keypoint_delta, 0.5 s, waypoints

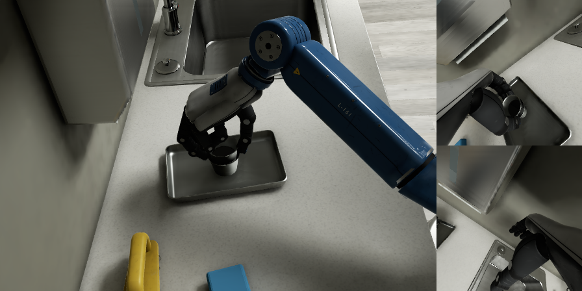R -74 455 1073, 0 100 0, -100 0 5, 136, tips 21 -15 175, 30 148 177, 6 149 178, -18 150 173, -40 147 146. L -70 703 767, 0 100 0, 100 0 -5, 54, tips 22 -26 176, 34 -102 178, 9 -101 178, -15 -61 80, -31 -59 73. Camera 771, -7 67 74, 99 11 0

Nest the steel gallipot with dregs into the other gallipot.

R500500500500500500500500500 L500500500505500501496500501t499502500i500499500m501498499r500500499l501500500
